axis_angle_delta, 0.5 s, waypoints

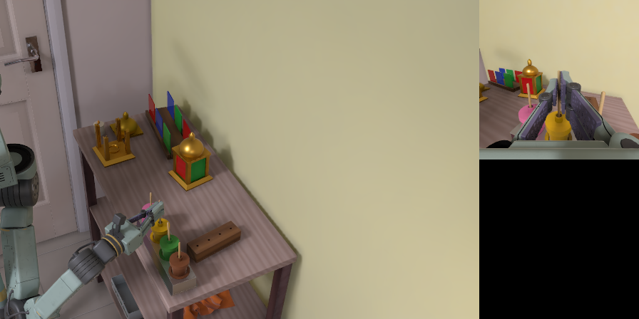R 539 -270 170, 92 38 8, 38 -93 0, 4. Base. Camera 117 -1295 1288, 42 64 -64, 87 -49 8

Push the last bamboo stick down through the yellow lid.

position: 0.1 0.0 -3.4; rotation: -0.17 0.96 0.21 1.1; gripper: 0.0
base: 0.0 0.0 0.0
